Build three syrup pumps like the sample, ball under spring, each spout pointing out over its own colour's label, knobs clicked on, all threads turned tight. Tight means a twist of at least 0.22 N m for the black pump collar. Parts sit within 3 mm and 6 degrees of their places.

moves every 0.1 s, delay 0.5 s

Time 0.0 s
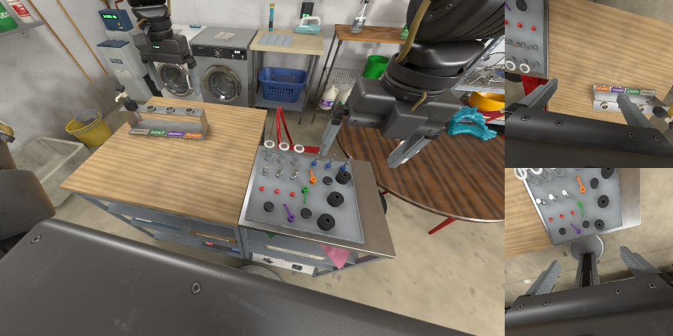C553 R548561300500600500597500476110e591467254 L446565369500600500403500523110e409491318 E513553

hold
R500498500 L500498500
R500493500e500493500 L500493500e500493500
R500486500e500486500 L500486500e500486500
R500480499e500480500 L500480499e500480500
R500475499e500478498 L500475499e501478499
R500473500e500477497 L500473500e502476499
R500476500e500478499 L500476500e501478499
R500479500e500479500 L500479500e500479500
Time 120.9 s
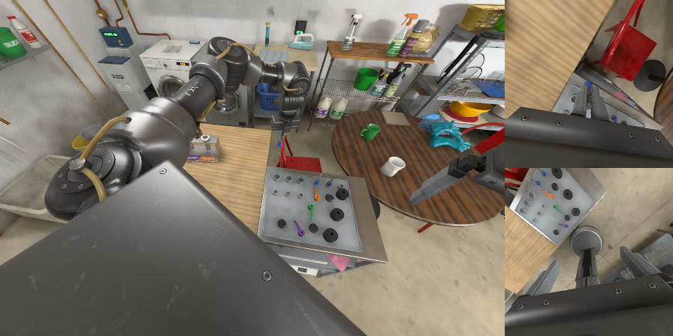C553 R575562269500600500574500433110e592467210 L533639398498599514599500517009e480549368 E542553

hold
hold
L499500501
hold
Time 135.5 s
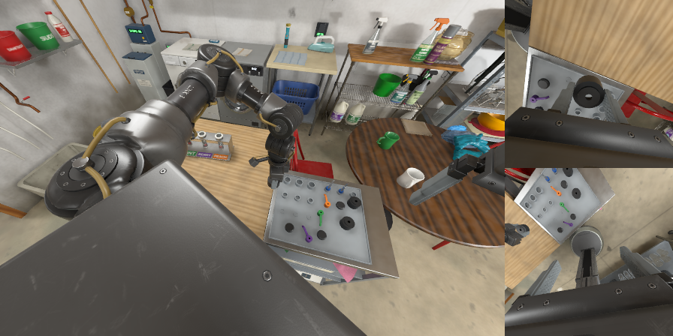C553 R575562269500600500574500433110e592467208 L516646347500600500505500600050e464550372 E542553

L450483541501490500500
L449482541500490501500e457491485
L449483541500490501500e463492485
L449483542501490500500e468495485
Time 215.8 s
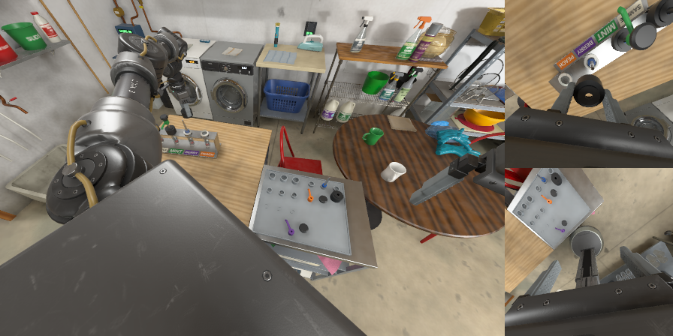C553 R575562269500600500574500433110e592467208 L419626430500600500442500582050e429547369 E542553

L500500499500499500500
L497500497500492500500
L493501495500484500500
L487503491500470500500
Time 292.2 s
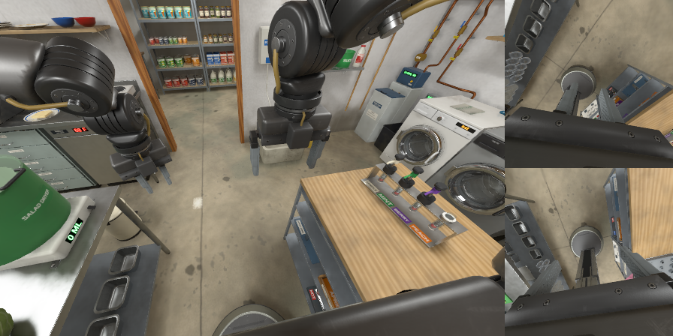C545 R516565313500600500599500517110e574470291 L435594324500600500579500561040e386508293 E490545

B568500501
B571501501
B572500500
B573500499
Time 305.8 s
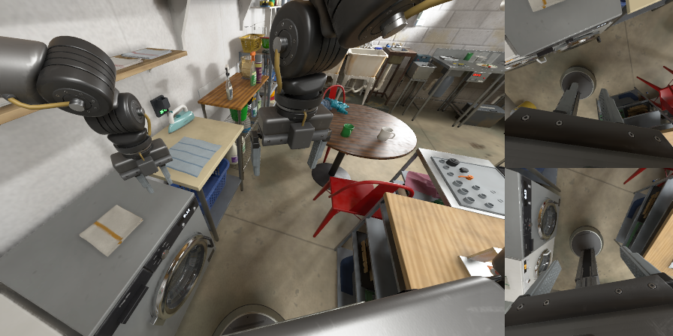C545 R517565312500600500599500517110e576470288 L435594324500600500579500561040e388508296 E490545

B536498464
R500499497 L500499497 B531498471
B526499478
R499499497 B519499484
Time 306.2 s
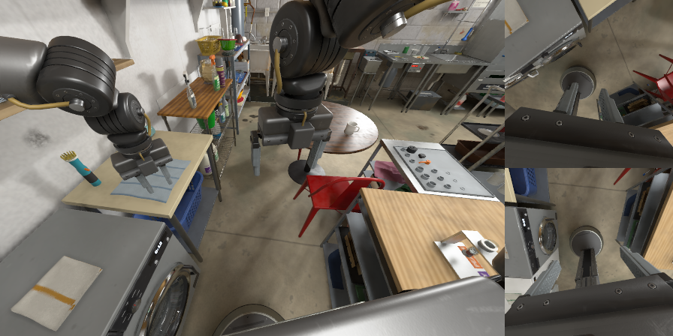C545 R517565312500600500599500517110e576470288 L435594324500600500579500561040e388508294 E490545

L498499498 B513499490
B507499494
L499499497
hold
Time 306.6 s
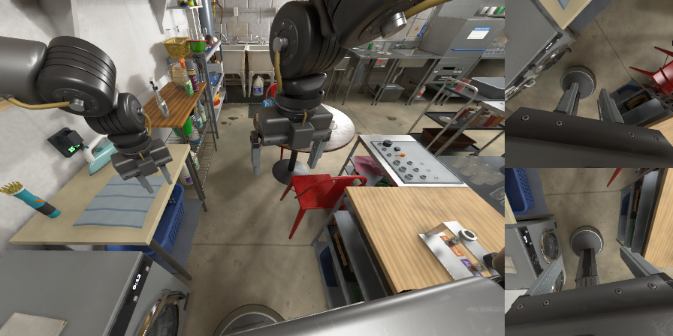C545 R517565312500600500599500517110e575470288 L435594324500600500579500561040e387508292 E490545

hold
hold
hold
hold
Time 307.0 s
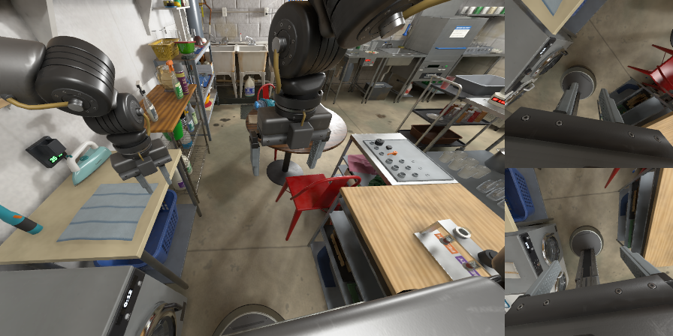C545 R516565312500600500599500517110e574470287 L435594324500600500579500561040e386508289 E490545

hold
hold
hold
B501500500
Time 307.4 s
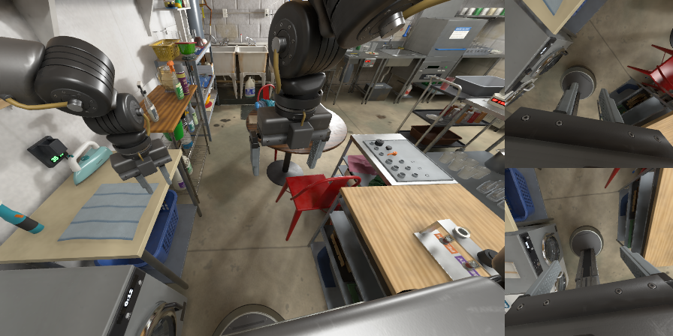C545 R516565312500600500599500517110e574470288 L435594324500600500579500561040e386508291 E490545

B505500500
B511500501
B518500504
B524500508
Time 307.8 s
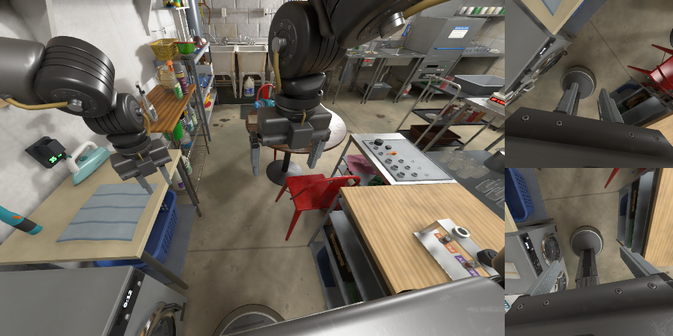C545 R516565312500600500599500517110e574470288 L435594324500600500579500561040e386508290 E490545

B530501510
B536501511
B541501511
B546501510
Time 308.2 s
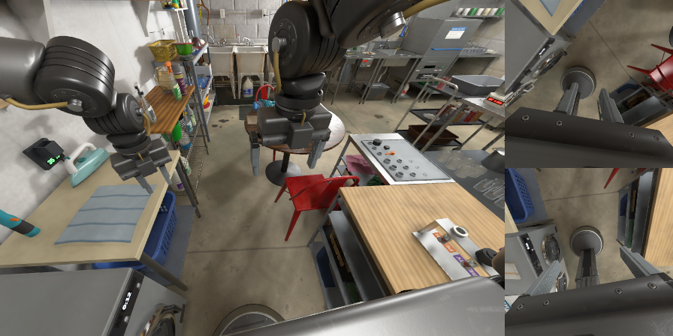C545 R516564313500600500599500517110e574470290 L435594324500600501579500561040e386508293 E490545

B551502511
B555502510
B559502508
B563502506
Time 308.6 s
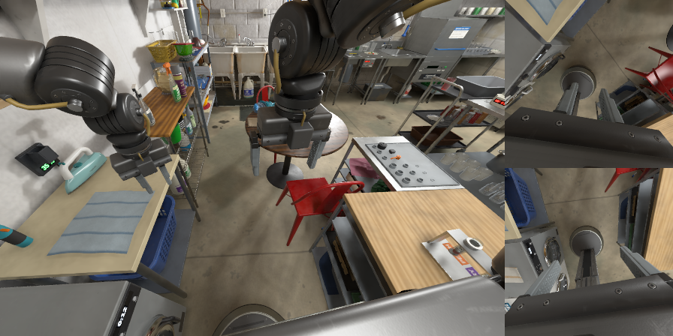C545 R516565312500600500599500517110e574470290 L435594324500600500579500561040e386508292 E490545

B566502506
B568502505
B571502504
B573502503
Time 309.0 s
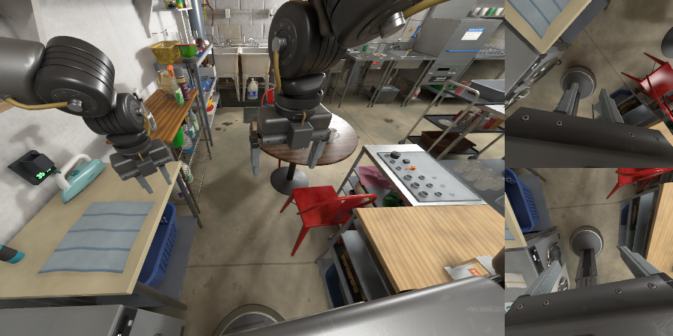C545 R516565312500600500599500517110e573470292 L435594324500600500579500561040e385508293 E490545

B573501502
B573501502
B574501503
B572501504
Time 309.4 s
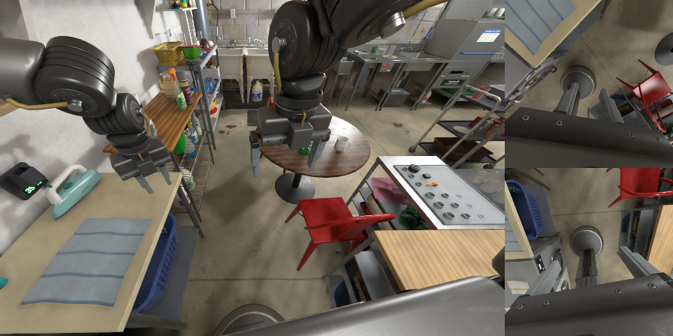C545 R516565312500600500599500517110e573470292 L435594324500600500579500561040e385508294 E490545

B572501504
B570501504
B567501503
B564501503
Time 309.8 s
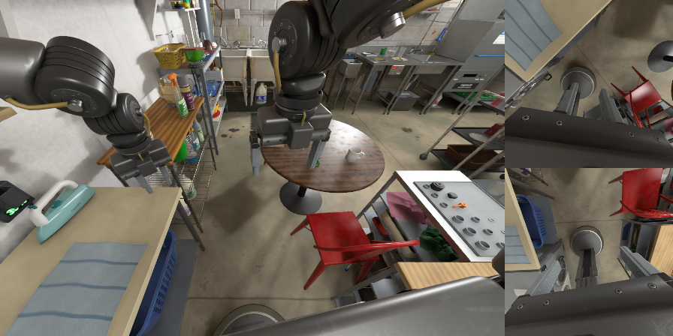C545 R516565312500600500599500517110e573470291 L435594324500600500579500561040e385508293 E490545

B560501503
B557501502
B553501502
B549500502
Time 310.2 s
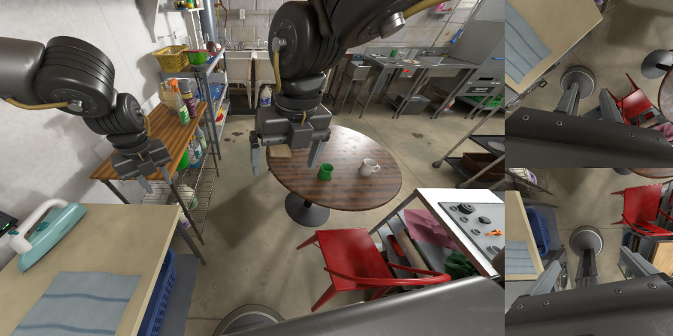C545 R516565312500600500599500517110e574470291 L435594324500600500579500561040e385508293 E490545

B543500501
B538500501
B533500502
B527500501
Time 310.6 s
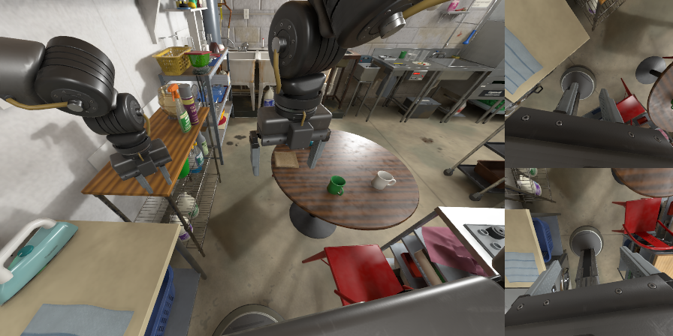C545 R516565312500600500599500517110e574470290 L435594324500600500579500561040e385508292 E490545

B520500501
B514500501
B507500501
B502500500
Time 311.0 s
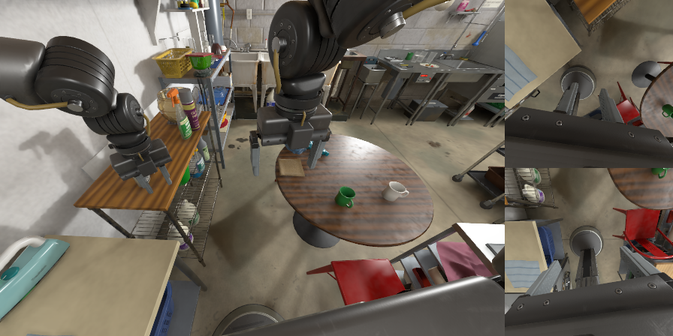C545 R516565312500600500599500517110e574470289 L435594324500600500579500561040e386508291 E490545

B500500497
B500500492
B500500485
B500500479
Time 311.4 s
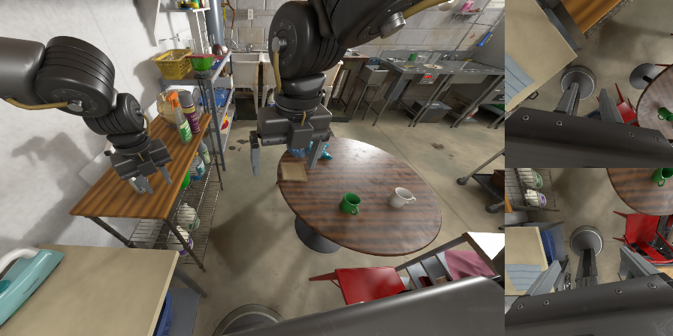C545 R516565312500600500599500517110e575470287 L435594324500600500579500561040e386508290 E490545

B500500473
L502500501 B500500467
B500500461
B500500457
